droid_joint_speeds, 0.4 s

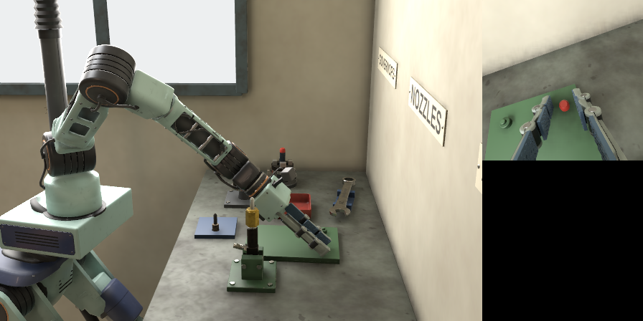R joints 45 50 62 125 45 -40 108, 624 61 38, 74 8 -67, 10 -99 0, 37. Torso joints 271. Base. Camera 820 -1170 640, -28 91 -31, 96 29 -1

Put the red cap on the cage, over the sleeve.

[0.00, 0.00, 0.00, 0.00, 0.00, 0.00, 0.00, 1.00, 0.000, 0.000, 0.000, 0.000]
